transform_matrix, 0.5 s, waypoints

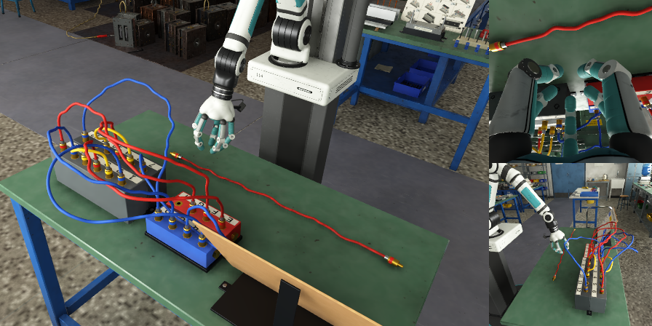R 562 30 128, 29 -4 -96, 87 43 24, 43, tips 0 -29 147, 28 -9 147, 17 24 147, -17 24 147, -27 -9 147. Base. Camera 1390 679 798, -70 -44 -57, -57 82 6
matrix: -0.401 0.870 0.288 0.562 0.902 0.429 -0.040 0.030 -0.158 0.244 -0.957 0.128; gripper: 0.043; thumb: 0.000 -0.029 0.147; index: 0.028 -0.009 0.147; middle: 0.017 0.024 0.147; ring: -0.017 0.024 0.147; little: -0.027 -0.009 0.147
base: 0.000 0.000 0.000

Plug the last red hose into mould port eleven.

matrix: -0.908 0.404 0.111 0.544 0.396 0.914 -0.093 -0.067 -0.139 -0.040 -0.990 0.098; middle: 0.018 0.025 0.147; little: -0.028 -0.009 0.147
base: -0.001 0.000 0.000
